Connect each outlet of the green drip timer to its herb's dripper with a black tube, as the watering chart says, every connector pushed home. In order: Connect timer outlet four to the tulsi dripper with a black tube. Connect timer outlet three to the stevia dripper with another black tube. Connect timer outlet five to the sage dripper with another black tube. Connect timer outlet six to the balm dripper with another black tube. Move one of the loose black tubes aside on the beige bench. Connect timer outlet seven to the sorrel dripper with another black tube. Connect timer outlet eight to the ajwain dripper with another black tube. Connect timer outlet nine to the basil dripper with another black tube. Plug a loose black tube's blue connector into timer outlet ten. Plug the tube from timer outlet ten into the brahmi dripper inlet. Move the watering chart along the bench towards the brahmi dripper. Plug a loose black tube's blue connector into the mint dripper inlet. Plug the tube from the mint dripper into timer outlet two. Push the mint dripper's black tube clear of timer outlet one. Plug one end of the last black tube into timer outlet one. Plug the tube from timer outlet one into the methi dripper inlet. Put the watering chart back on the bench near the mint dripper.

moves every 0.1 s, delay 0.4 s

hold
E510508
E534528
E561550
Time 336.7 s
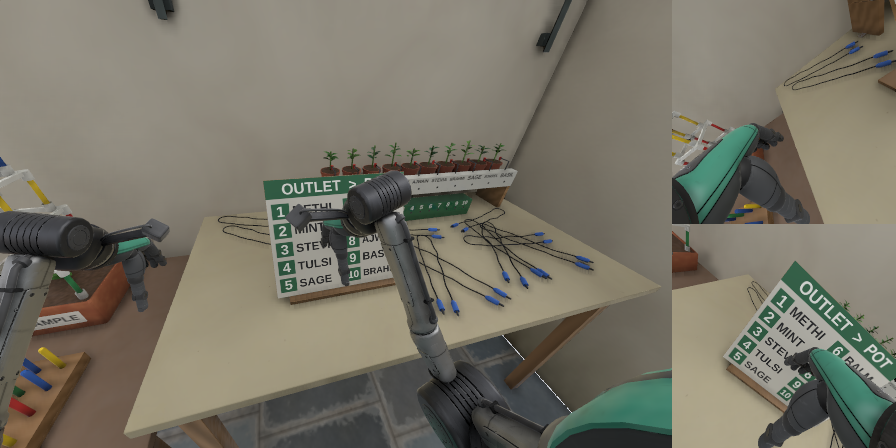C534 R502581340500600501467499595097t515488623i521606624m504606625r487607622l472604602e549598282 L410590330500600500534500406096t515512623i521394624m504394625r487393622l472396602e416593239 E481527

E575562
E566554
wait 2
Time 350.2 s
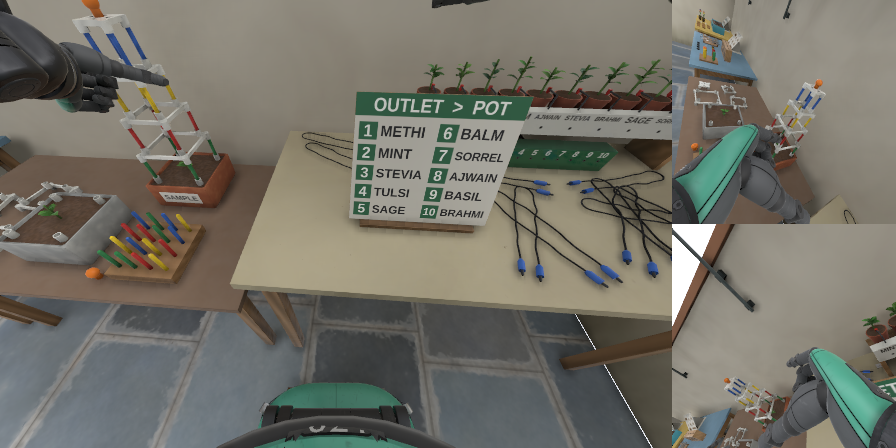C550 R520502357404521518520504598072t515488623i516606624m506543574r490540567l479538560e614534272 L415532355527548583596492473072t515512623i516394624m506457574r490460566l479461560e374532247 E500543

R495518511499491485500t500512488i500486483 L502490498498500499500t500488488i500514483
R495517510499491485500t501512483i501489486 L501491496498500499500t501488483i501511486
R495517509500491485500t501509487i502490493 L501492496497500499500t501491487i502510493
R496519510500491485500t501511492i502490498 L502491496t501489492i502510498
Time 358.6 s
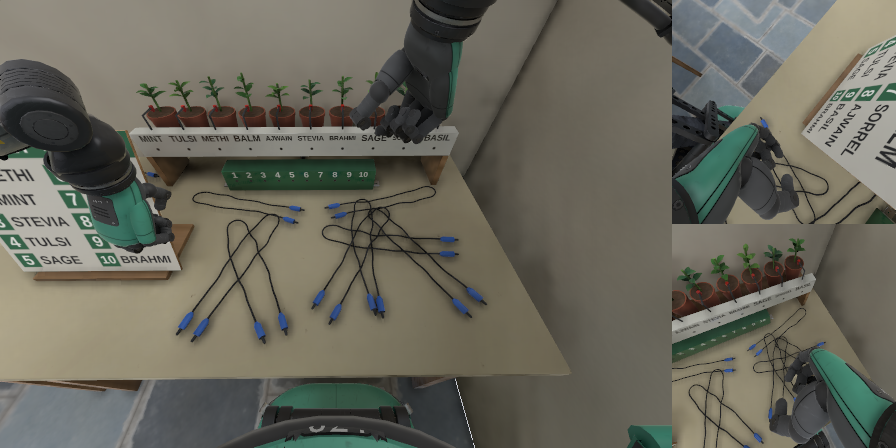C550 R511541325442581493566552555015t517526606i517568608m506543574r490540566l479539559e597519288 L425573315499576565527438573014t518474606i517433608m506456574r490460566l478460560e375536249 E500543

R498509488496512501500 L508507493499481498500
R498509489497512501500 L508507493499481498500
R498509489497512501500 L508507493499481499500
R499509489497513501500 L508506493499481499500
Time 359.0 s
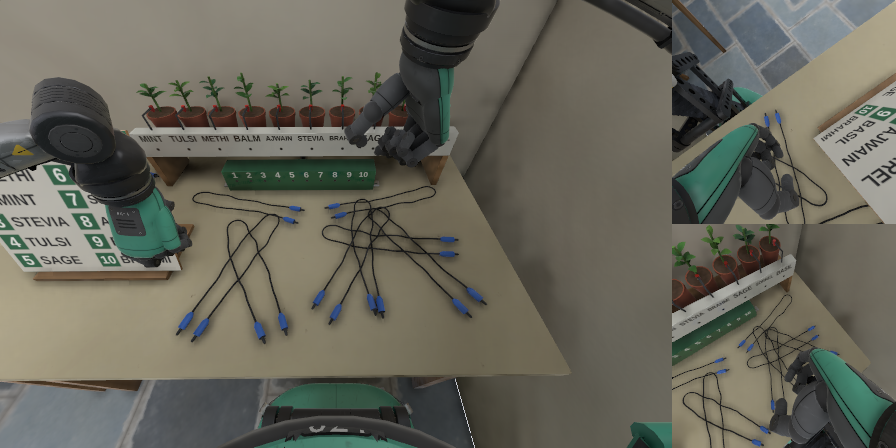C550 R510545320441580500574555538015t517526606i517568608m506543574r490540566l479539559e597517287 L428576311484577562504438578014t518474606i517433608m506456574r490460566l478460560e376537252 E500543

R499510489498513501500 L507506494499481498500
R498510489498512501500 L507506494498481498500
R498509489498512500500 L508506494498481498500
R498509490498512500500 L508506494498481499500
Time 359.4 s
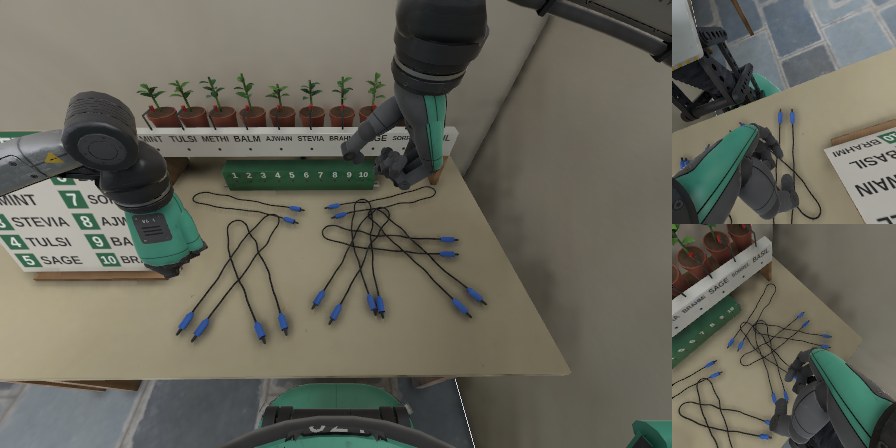C550 R509549316440580507579557522015t517526606i517568608m506543574r490540566l479539559e597517287 L431580308470578555480439576014t518474606i517433608m506456574r490460566l478460560e378539256 E500543

R498509490498512501500 L508506495498481499500
R498509490498512501500 L507506495498481498500
R499509490499512500500 L508506495498481497500
R498510490499512500500 L508506495497482497500
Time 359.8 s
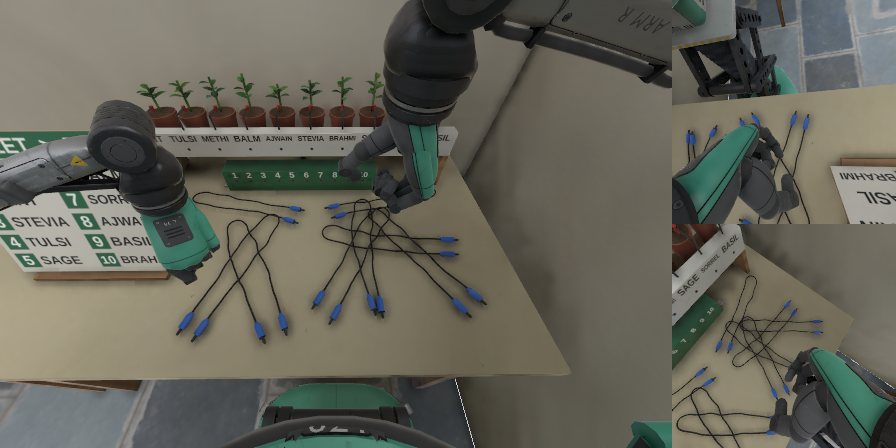C550 R509553312441579516581559506015t517526606i517568608m506543574r490540566l479539559e596518288 L433583305458580542458441569014t518474606i517433608m506456574r490460566l478460560e379542259 E500543

R498510490499512500500 L507506495497482498500
R498510490499512500500 L507507495497481498500
R498510490499512500500 L508507495497481497500
R498511491499513499500 L508507496497482496500
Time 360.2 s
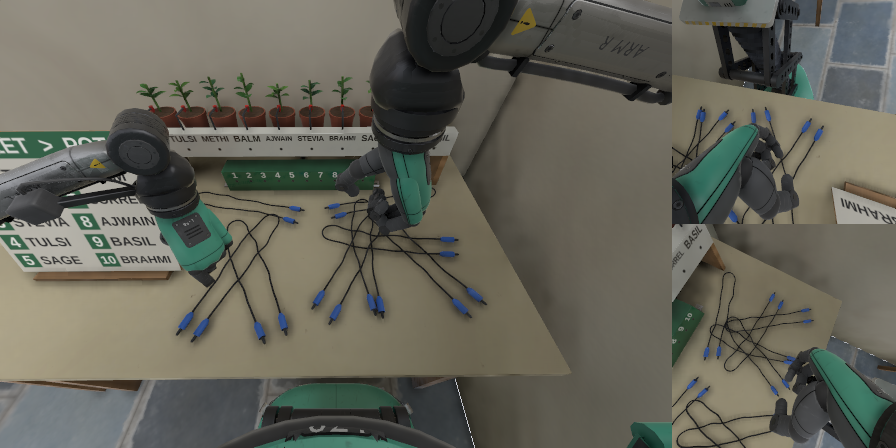C550 R508557308444579525580559491015t517526606i517568608m506543574r490540566l479539559e594518289 L436585302450582527439445556014t518474606i517433608m506456574r490460566l478460560e380544260 E500543

R498511491499512499500 L507507496497482496500
R498510491500512499500 L506507496496481496500
R498510491500512499500 L507507496496481496500
R498511491499512499500 L507507496497482495500
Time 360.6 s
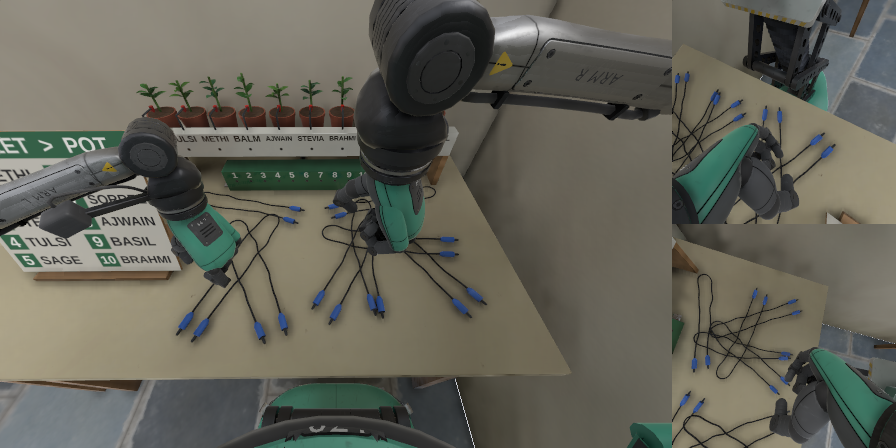C550 R507561304449579534577560476015t517526606i517568608m506543574r490540566l479539559e592519290 L440588300448585509424449540014t518474606i517433608m506456574r490460566l478460560e381545260 E500543

R498511491499512499500 L507508495497482494500
R498511490499512498500 L507508496496482494500
R498511490500512498500 L507509496496483494500
R498511491500512498500 L507509496496483493500
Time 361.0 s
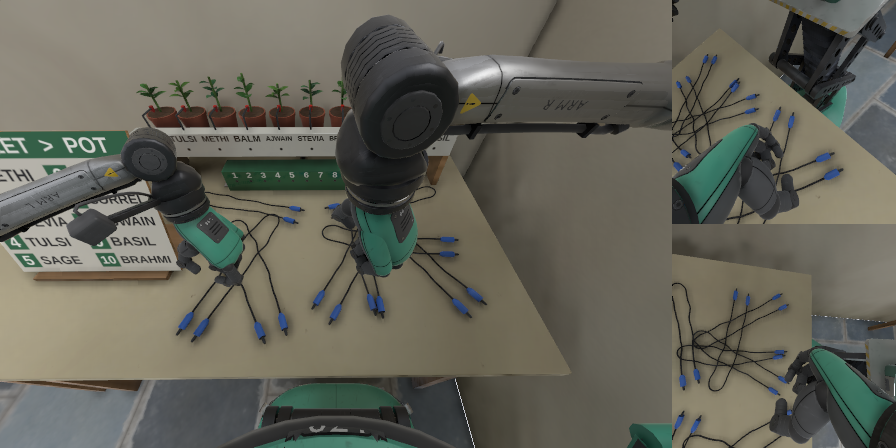C550 R507566301458580543572558463015t517526606i517568608m506543574r490540566l479539559e588519293 L443592297453588490413455520014t518474606i517433608m506456574r490460566l478460560e380546259 E500543

R498511491499512497500 L507510496497483492500
R497512491499512497500 L507510496497483492500
R497512491499512497500 L506511496497483491500
R497512491499512496500 L506512496496484490500
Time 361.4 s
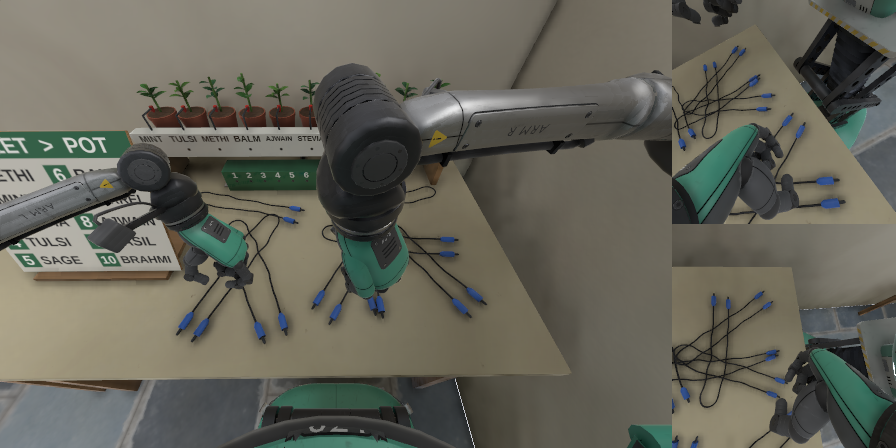C550 R506570297467581549565557450015t517526606i517568608m506543574r490540566l479539559e584520295 L446595295465590475407464498014t518474606i517432608m506456574r490460566l478460560e378546255 E500543

R498513491498512496500 L507512496496484489500
R497513491498511496500 L507513496497485489500
R497513491498511495500 L507514495497485488500
R497513491498511494500 L507515495497486487500
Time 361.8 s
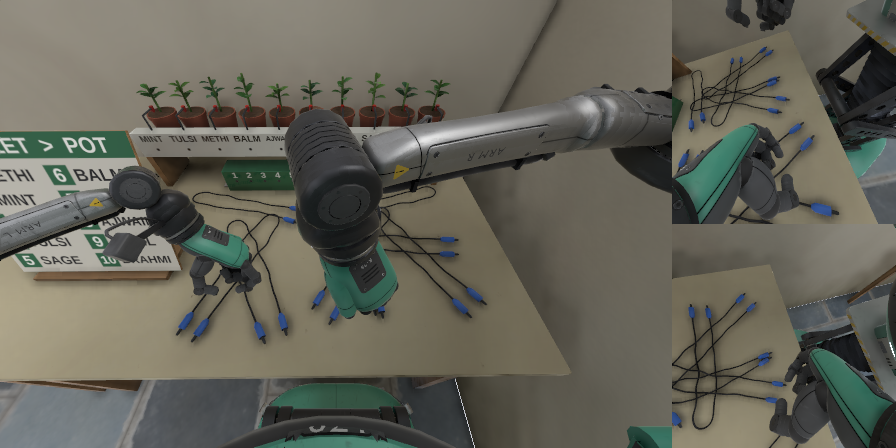C550 R506575293480582553558554439015t517526606i517568608m506543574r490540566l479539559e578521297 L450600293484592464406474476014t518474606i517432608m506456574r490460566l478460560e376544248 E500543

R498513491498510495500 L506515496498488487500
R498510494498508496500 L505512497499491490500
R499506496499505497500 L503508499499494493500
R500503498
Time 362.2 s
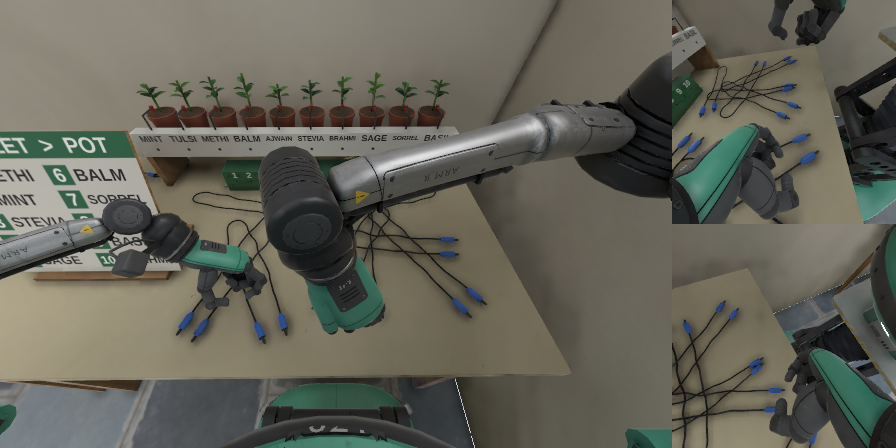C550 R505581290495584554550549428015t517526606i517568608m506543574r490540566l479539559e571523299 L454605291507590458411487457014t518474606i517432608m506456574r490460566l478460560e374542242 E500543

R500501499 L501501499
hold
hold
L503506492
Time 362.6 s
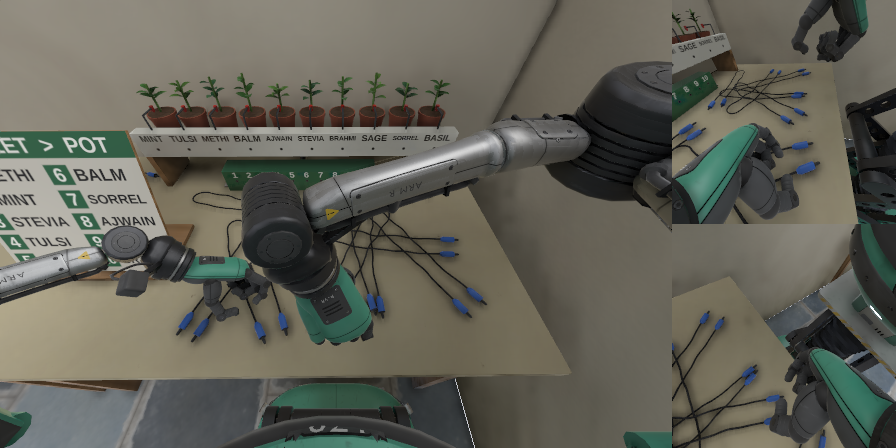C550 R505586287506585552544544422015t517526606i517568608m506543574r490540566l479539559e566525301 L457610290527587458416499445014t518474606i517432608m506456574r490460566l478460560e373541238 E500543

L507511484
L510514480501499500500
L509513482
L505511488
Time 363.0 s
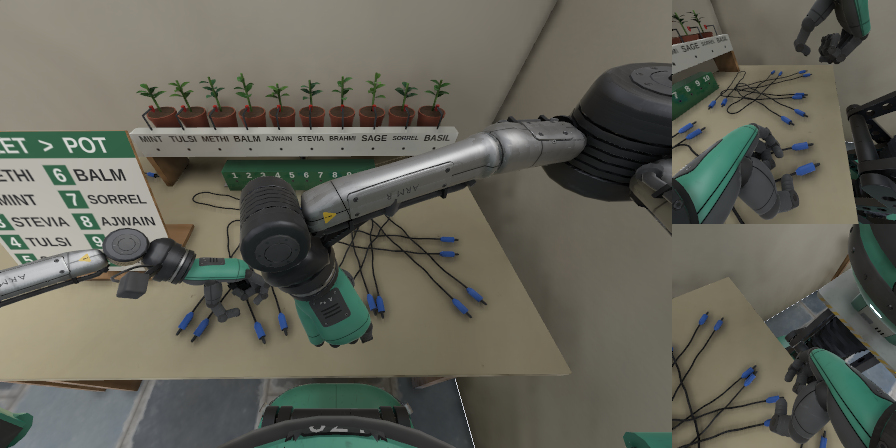C550 R505586287507585552544544422015t517526606i517568608m506543574r490540566l479539559e566526301 L457611290527587458417500445014t518474606i517432608m506456574r490460566l478460560e373541238 E500543

L501508495
L499507499
L498506499
L498505499
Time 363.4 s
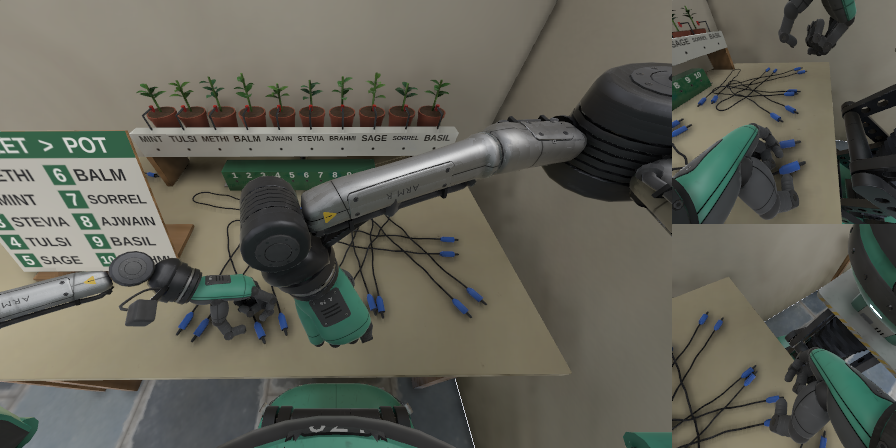C550 R505586287507585552544544422015t517526606i517568608m506543574r490540566l479539559e566526301 L461616283528587459417500444014t518474606i517432608m506456574r490460566l478460560e373541237 E500543

L499504499
L500504499
L500503499
L499502500
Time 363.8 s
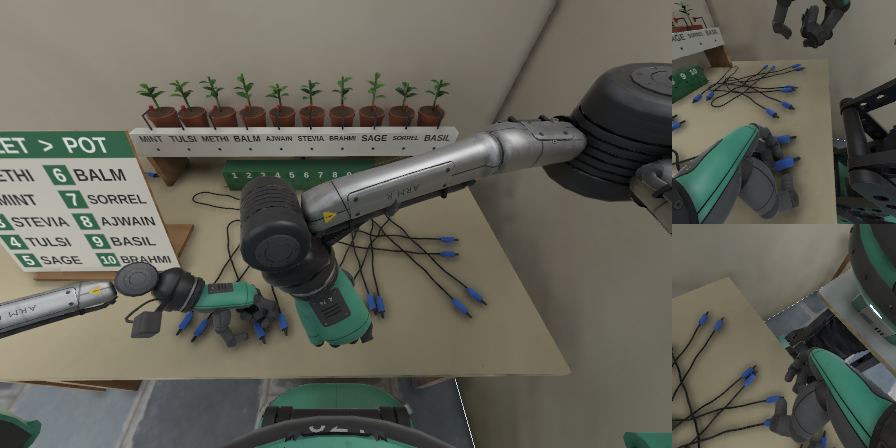C550 R505586287507585552544544422015t517526606i517568608m506543574r490540566l479539559e566525300 L461619282528587459417500444014t518474606i517432608m506456574r490460566l478460560e373542237 E500543

hold
hold
Lt499500500
Lt499497500i500503500
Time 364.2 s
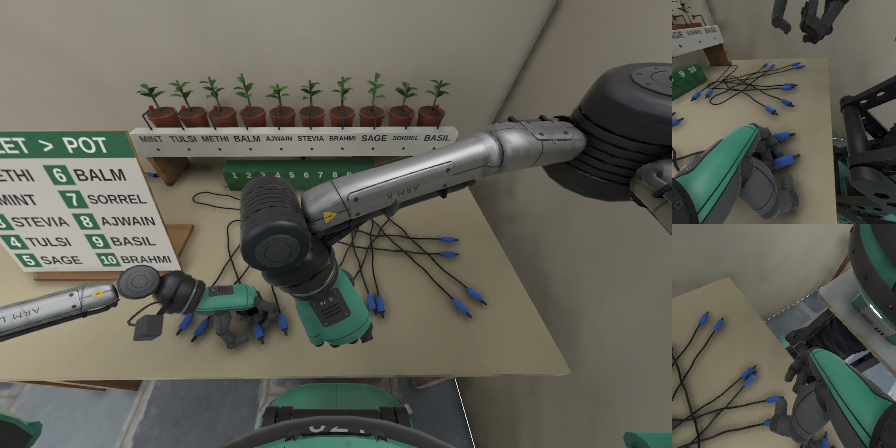C550 R505586287506585552544544422015t517526606i517568608m506543574r490540566l479539559e566525301 L460621281528587459417500444014t518474606i517432608m506456574r490460566l478460560e373542237 E500543

Lt500495500i501505500
hold
Li500499500
Li499498500
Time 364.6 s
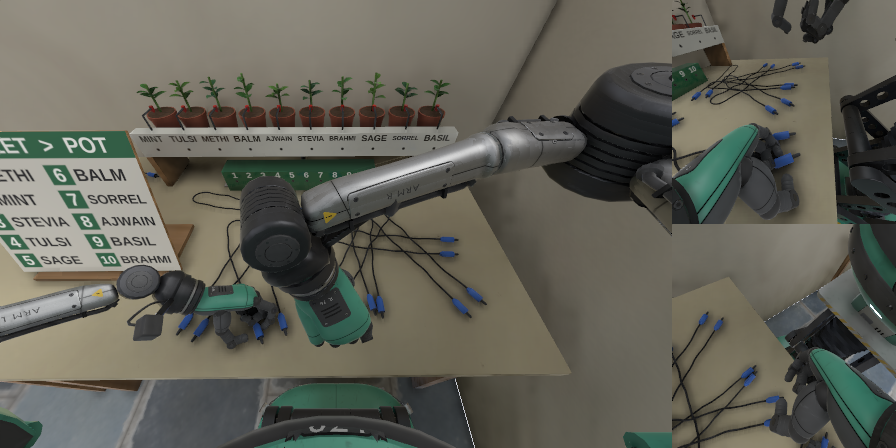C550 R505586287506585552544544422015t517526606i517568608m506543574r490540566l479539559e566526301 L460621281528587459417500444014t518474606i517433608m506456574r490460566l478460560e373542237 E500543

Lt499499500
Lt499498500
Lt500497500
Lt500497500
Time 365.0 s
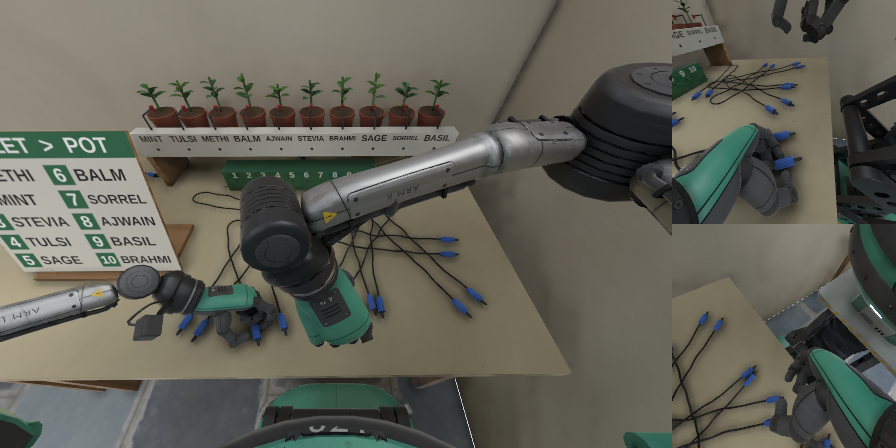C550 R505586287506585552544544422015t517526606i517568608m506543574r490540566l479539559e566526301 L460621281528587459417500444008t518469606i518435608m506456574r490460566l478460560e373542237 E500543

hold
hold
hold
Lt500499500
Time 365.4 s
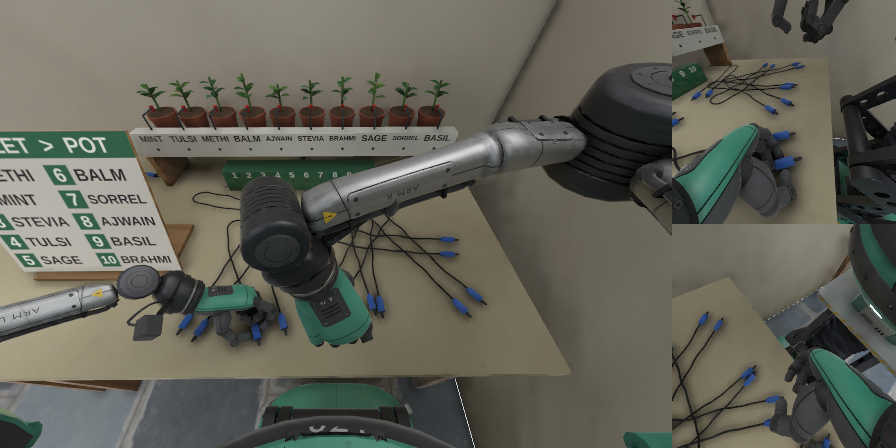C550 R505586287506585552544544422015t517526606i517568608m506543574r490540566l479539559e566526301 L460621281528587459417500444006t518467606i517435607m506456574r490460566l478460560e373542237 E500543

hold
Lt500499499i501504499m500500499l501500499
Lt500495497i501508497m500500497r500500497l501500497
Lt501491495i502512495
Lt501492496i502508496m500500497r500500497
Lt500496499i500504499m500500497r500500497l501500498
L501499500t500498499i500503499m500500497l501500498
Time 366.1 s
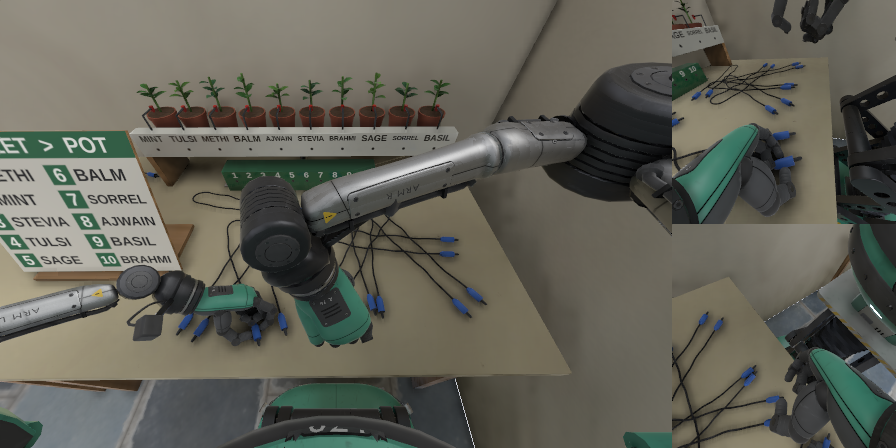C550 R505586287506585552544544422015t517526606i517568608m506543574r490540566l479539559e566526301 L460621281528587459417500444003t518464606i518436607m506456573r490460566l479460560e373542237 E500543

Lt500497499m500500497r500500497l501500498
Li501504499m500500497r500500497l500500498
Lm500500497l500500498
L500499500m500500497r500499497l500500498
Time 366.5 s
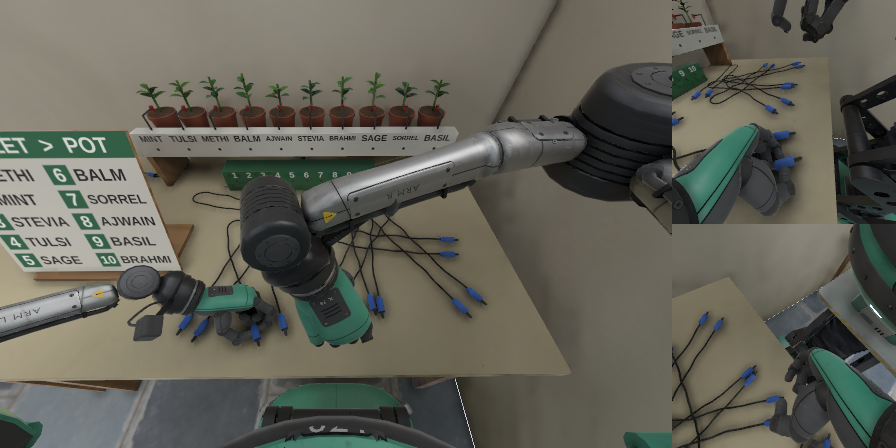C550 R505586287506585552544544422015t517526606i517568608m506543574r490540566l479539559e566526301 L460621281528587459417500444001t518463605i518439607m506456569r490460562l479460556e373542237 E500543

hold
L500497500t500495498m500499498l500499498
L500495500
L500489500r499499499
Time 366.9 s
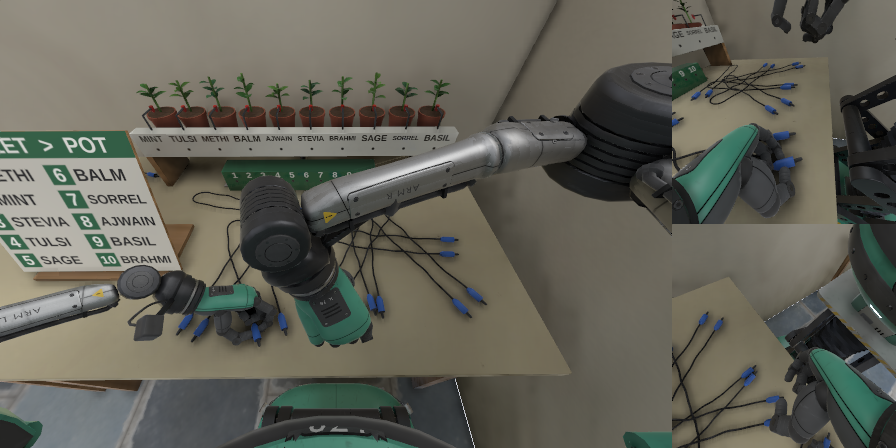C550 R505586287506585552544544422015t517526606i517568608m506543574r490540566l479539559e566525301 L460621281528587459417500444001t518464606i518439607m507456566r490460559l479460554e373542237 E500543

R500500500499501500500 L500484501499501500500
R500502502498505500500 L499478504498503501500r500498499l500499499
R499505504497509499500 L498474509497505502500
R496506506495514498500 L496472511495507504500
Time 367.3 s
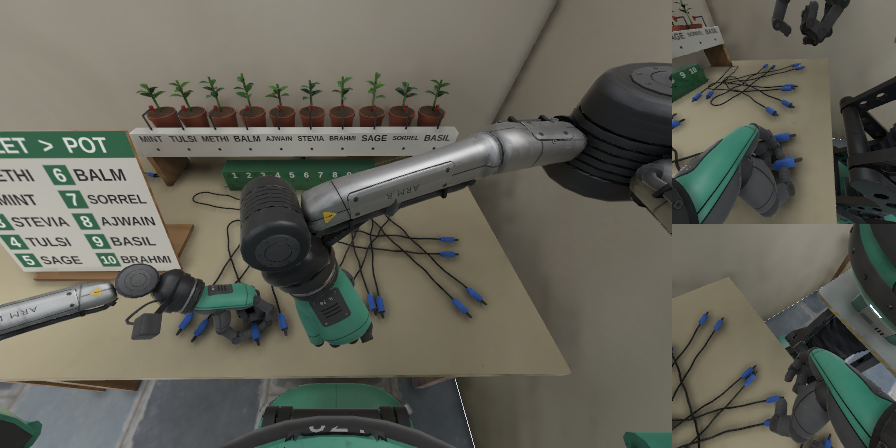C550 R505586287507585552544544422015t517526606i517568608m506543574r490540566l479539559e566525301 L460620281528587459417500444001t518463606i518439607m507455563r490459557l478459552e373542237 E500543

R493505506494517498500 L494473511495507504500
R492504506495518498500 L492477509495507504500t501495498i501505498
R491503505495517498500 L492480506496506504500t501496498
R490502504495517499500 L492483505496506504500t501495497i501506497
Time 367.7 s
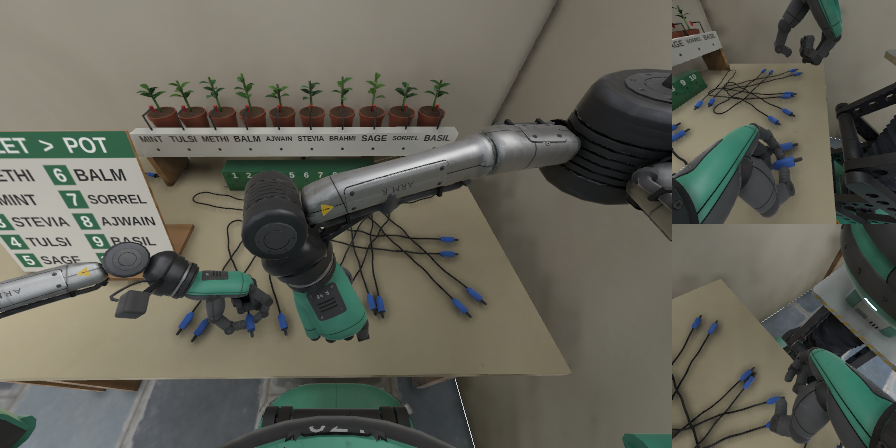C550 R504587288512587548537541417015t517526606i517568608m506543574r490540566l479539559e566527301 L459610284524586455414497449001t518463606i518439607m507455563r490457556l478458551e372540237 E500543

R489502504495518499500 L492485504497506504500t500496498i500505498
R489502504495518499500 L491487503497505504500t500495498e502499508
R488502504495518499500 L490488503497505505500t500496498
R488502504495518499500 L490489502497505504500
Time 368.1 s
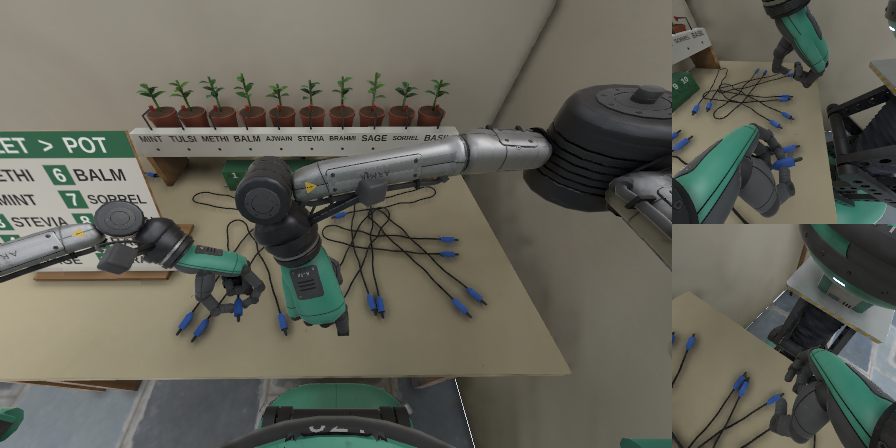C550 R502589289526590536515533407015t517526606i517568608m506543574r490540566l479539559e564530301 L456600286514584448410488457001t518463606i519439607m507455563r490457556l478458551e373541241 E500543

R488502504495517499500 L490490502497504504500
R488502504495517499500 L490490502497504504500
R487503504495518500500 L490491501498504504500
R487503504494518500500 L489491501498504504500
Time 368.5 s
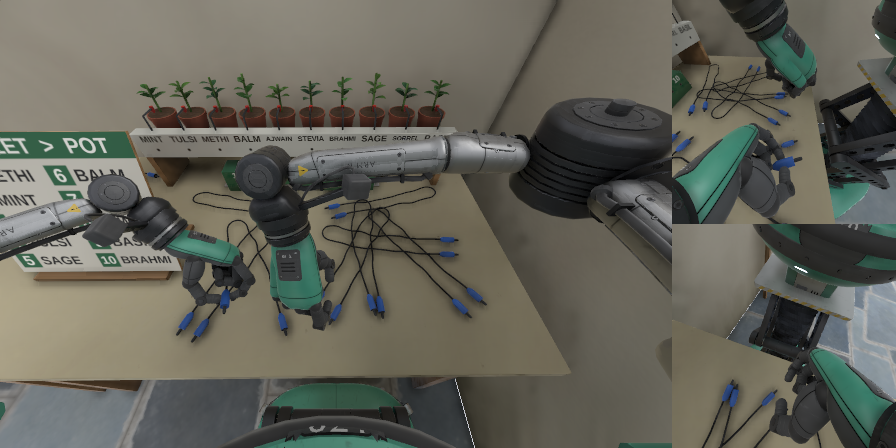C550 R497590291535591521490526404015t517526606i517568608m506543574r490540566l479539559e561532301 L451595288504582443408481465001t518463606i518439607m507455563r490457556l478458551e374541244 E500543

R487504504494518500500 L489491501498503504500
R486504504495518500500 L489491501498503504500
R486505503495517501500 L489492501498503504500
R486506503495517501500 L489492502498503503500
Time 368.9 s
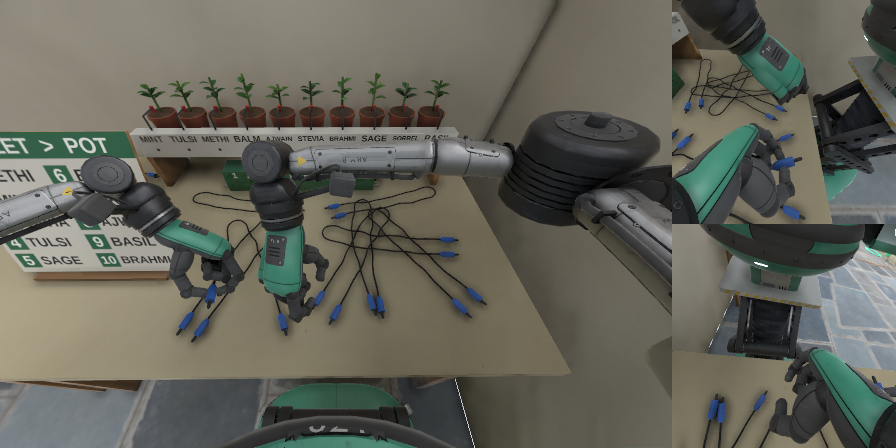C550 R492592291540592504466519408015t517526606i517568608m506543574r490540566l479539559e559535301 L447591288497580441408475471001t518464606i518439607m507455563r490457556l478458551e374542246 E500543

R486507504495518501500 L489491502499503503500
R485508504495518501500 L488490502499502504500
R484510504495518501500 L488490502499502504500
R483513503495518502500 L488489503499502503500
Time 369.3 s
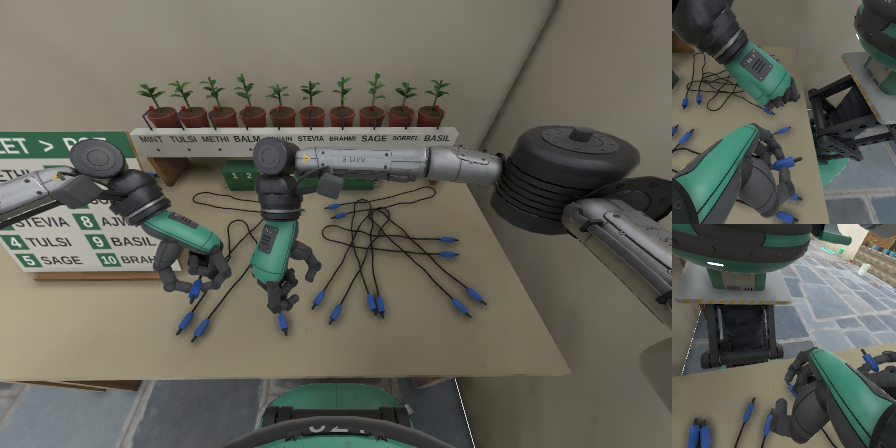C550 R486594292539591487444512418015t517526606i517568608m506543574r490540566l479539559e559539301 L442588289490578439408469475001t518464606i518439607m507455563r490457556l478458551e375541247 E500543

R483516503494518502500 L487487504499501502500
R482521503494517501500 L487484505500500502500
R481525503495516501500 L488482506500499502500
R484523502496512501500 L491484506
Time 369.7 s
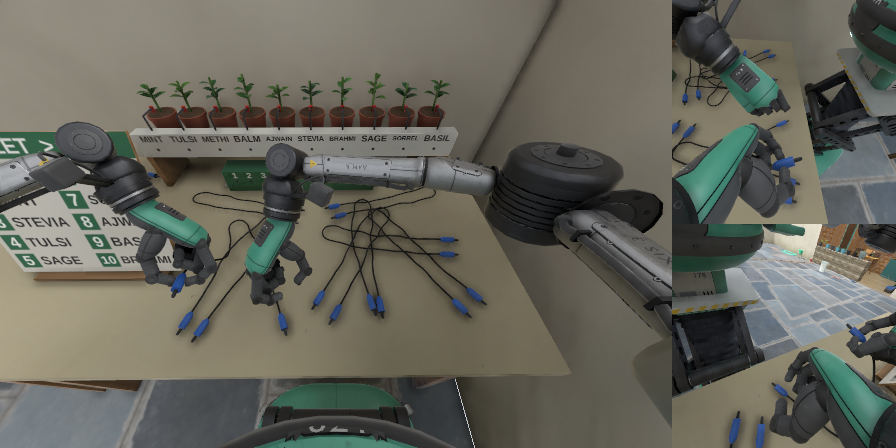C550 R479598293532590471424506435015t517526606i517568608m506543574r490540566l479539559e559543300 L436584290484577438409464479001t518464606i518439607m507455563r490457556l478458551e375540247 E500543

R490518501498507500500 L494488506500499500500
R496510500499503500500 L497494503
hold
hold
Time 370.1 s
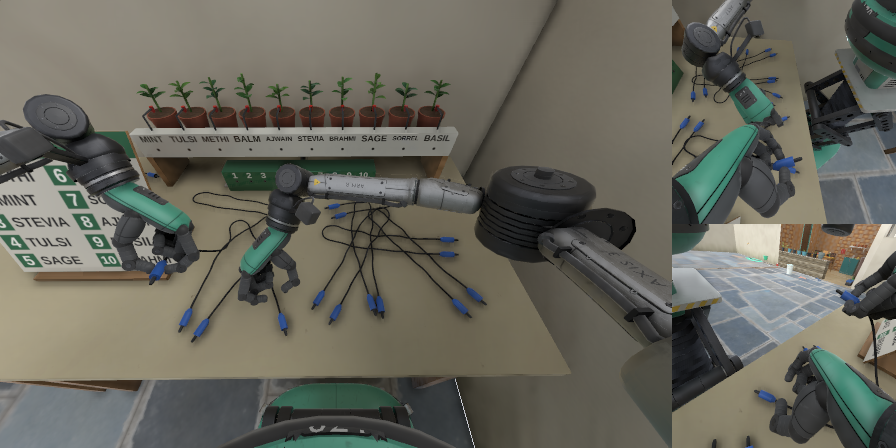C550 R471607293522587457411500455015t517526606i517568608m506543574r490540566l479539559e557550299 L431577292483576438410462478001t518464606i518439607m507455563r490457556l478458551e375539247 E500543

hold
R500500500
R500501499
R504507492
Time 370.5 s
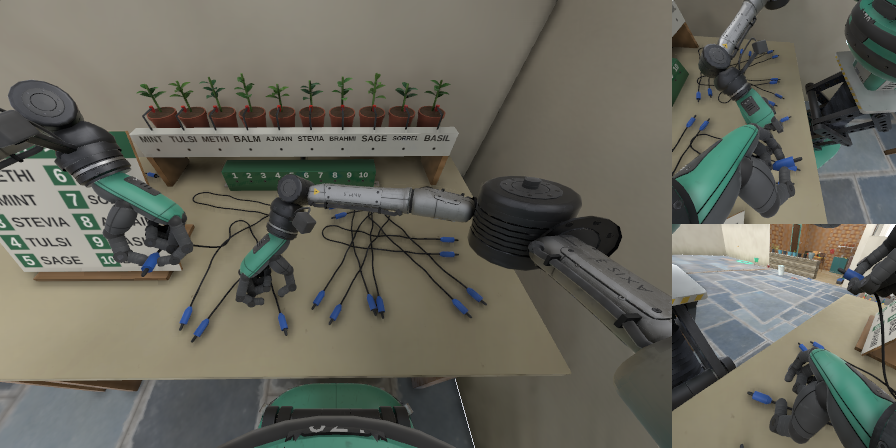C550 R469611293521587454409500459015t517526606i517568608m506543574r490540566l479539559e556553298 L430575293483576438410462478001t518464606i518439607m507455563r490457556l478458551e375539248 E500543

R508514486
R509518483500499500500
R509517484
R505516489
R502514496
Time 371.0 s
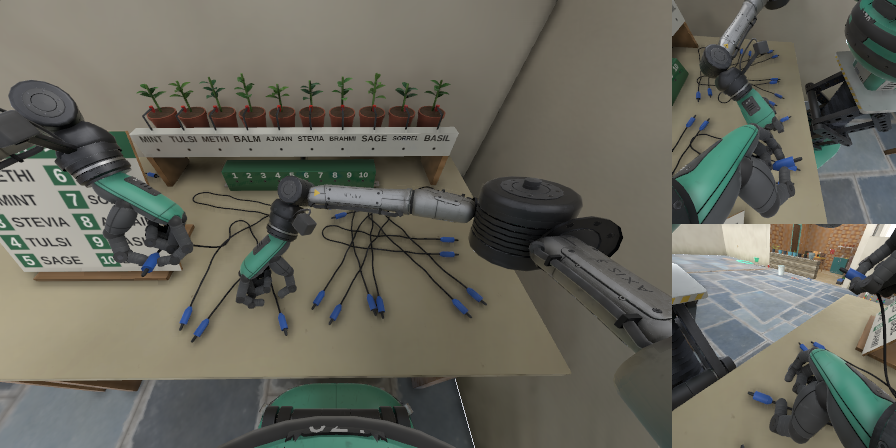C550 R470612292521587454409500459015t517526606i517568608m506543574r490540566l479539559e557553298 L430575293483576437410462478001t518464606i518439607m507455563r490457556l478458551e375539248 E500543

R500511500
R500507500
hold
R500501500
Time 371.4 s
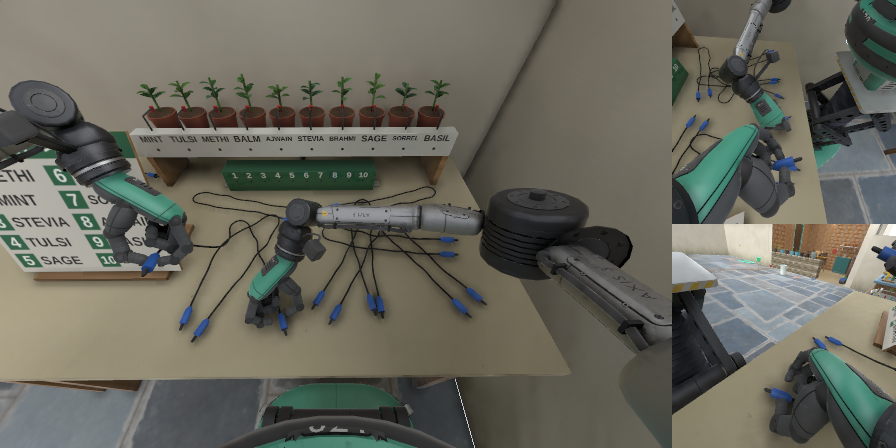C550 R473619286521587455409500458015t517526606i517568608m506543574r490540566l479539559e560557296 L430575293483576437410462478001t518464606i518439607m507455563r490457556l478458551e375539248 E500543

R500500500
hold
hold
Rt500502500i500497500
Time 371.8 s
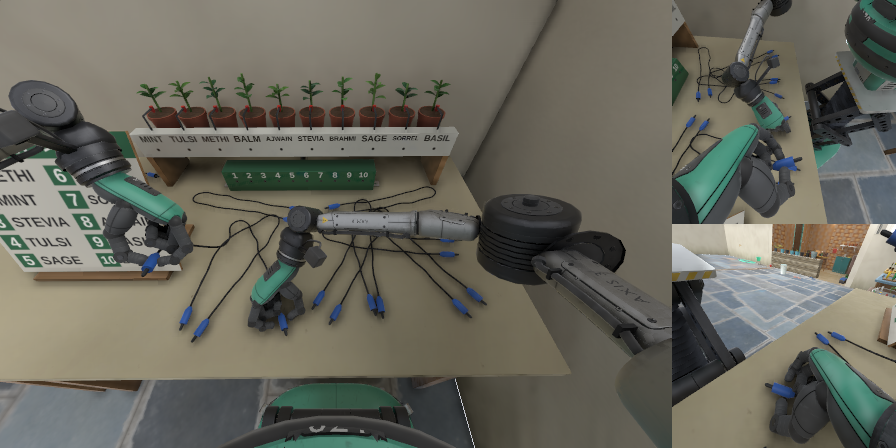C550 R473622286521587455409500458015t517526606i517568608m506543574r490540566l479539559e560558296 L430575293483576437410462478001t518464606i518439607m507455563r490457556l478458551e375539248 E500543

Rt500505500i500495500
hold
Ri500495500
Rt500502500i500495500
Ri500495500
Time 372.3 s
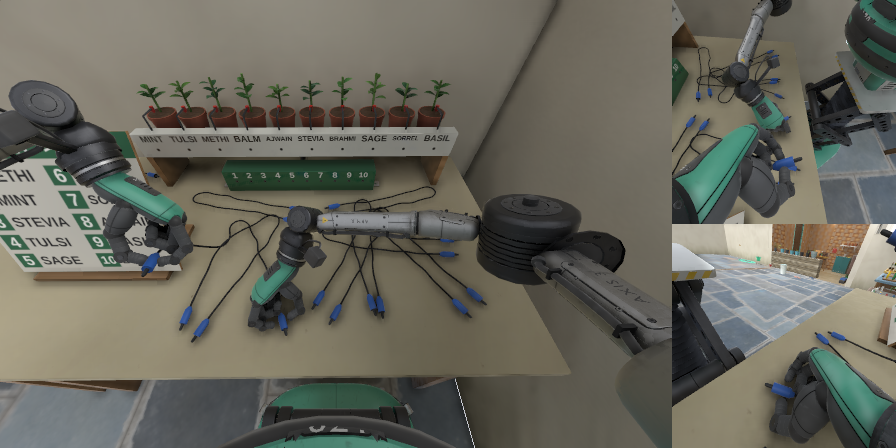C550 R473623286521587455409500458014t517527606i517567608m506543574r490540566l479539559e560558296 L430575293483576437410462478001t518464606i518439607m507455563r490457556l478458551e375539248 E500543

Rt500502500i500495500 Lt501496499i501505497
Rt500503500i501495500
Rt500502500i500499499
Rt501503498i501495497m500500499r500500499l500500499
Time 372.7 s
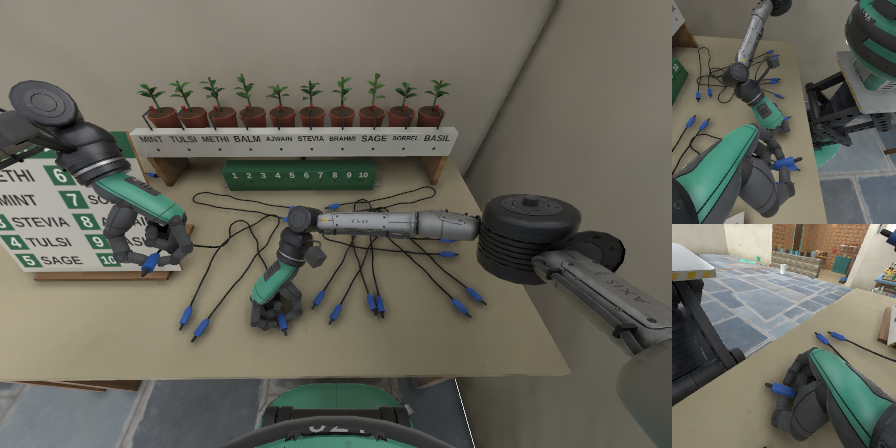C550 R473623286521587455409500458006t517531606i518561608m506543574r490540566l479539559e560558296 L430575293483576437410462478001t518464606i518439607m507455563r490457556l478458551e375539248 E500543

Rt501508496i502491495m500500497r500500497l500500497
Rt501511494i502488493l501500497
Rm500500497r500500497
Rt501512495i502488494m500500497r500500497l501501498
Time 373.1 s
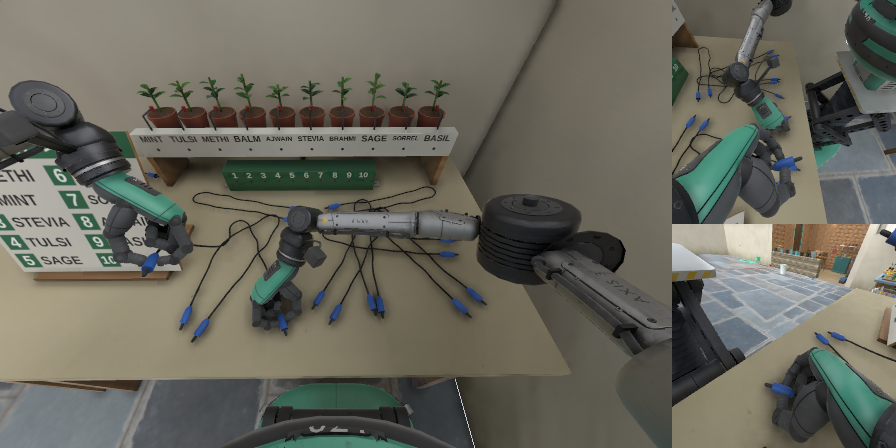C550 R473623286521587455409500458004t517533607i518559608m506543574r490540566l479539559e560558296 L430575293483576437410462478002t518464606i518440607m507455563r490457556l478458551e375539248 E500543

R500499500m500500497l500500498
Rm500500497r500500497l500500498
Rt502512494m500500497r500500497l500500498
hold
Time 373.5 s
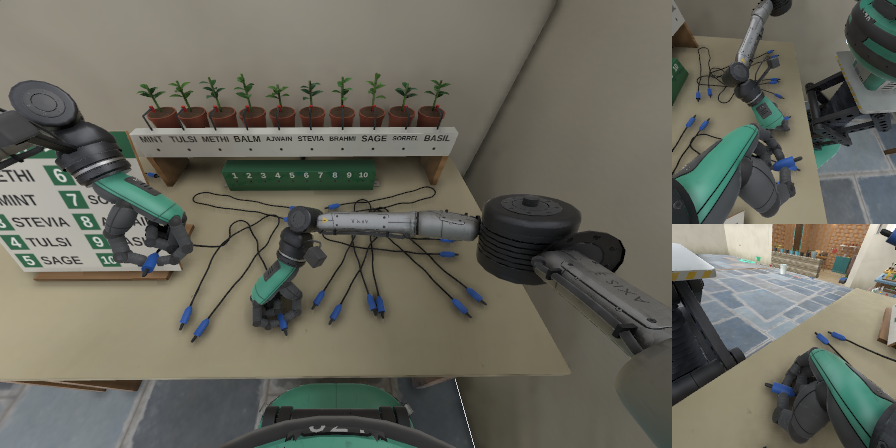C550 R473623286521587455409500458002t517534605i518557607m506543571r490540563l479539556e560558296 L430575293483576437410462478002t518464606i518440607m507455563r490457556l478458551e375539248 E500543

Rm500500497r500501498l500501498
hold
R500499500
R500497500i502488493m500501498r499501499l500501499
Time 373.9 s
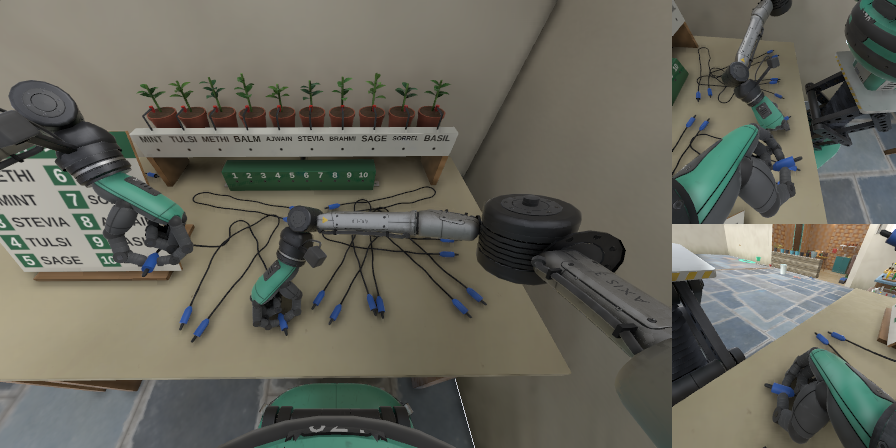C550 R473622286521587455409500458001t517534606i519557608m506543567r491540559l479540554e560558296 L430575293483576437410462478002t518464606i518440607m507455563r490457556l478458551e375539248 E500543

R500494500
R501489499
R501484499501499500500t502509495i496492494m500501499r500501499l500501499 L502500502501500501500
R503480499502498499500t503505497i494495497 L506500509503500501500
R505478499503497499500r500501499 L511501518505501501500
